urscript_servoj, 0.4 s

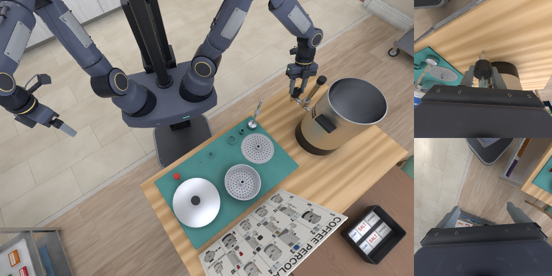R joints 23 -20 5 109 -17 85 22, 250 -359 294, 0 0 -100, 64 77 0, 110. L joints 58 8 -18 104 29 50 -103, 243 565 120, 41 -6 -91, 14 99 0, 38. Torso joints 541. Base. Camera 680 55 872, -40 8 -91, 27 96 -3
servoj([0.4028, -0.3543, 0.0910, 1.9065, -0.2997, 1.4771, 0.3901]) # right
rq_move(0) # right
servoj([1.0167, 0.1434, -0.3085, 1.8230, 0.5068, 0.8650, -1.8053]) # left
rq_move(166) # left
set_torso([0.541])
set_base([0.000, 0.000, 0.0000])

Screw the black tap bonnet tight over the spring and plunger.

servoj([0.4029, -0.3546, 0.0912, 1.9077, -0.3003, 1.4760, 0.3905]) # right
servoj([1.1055, 0.3265, -0.1711, 1.5140, 0.2871, 1.2585, -2.3753]) # left
rq_move(189) # left
set_base([0.000, 0.000, 0.0002])
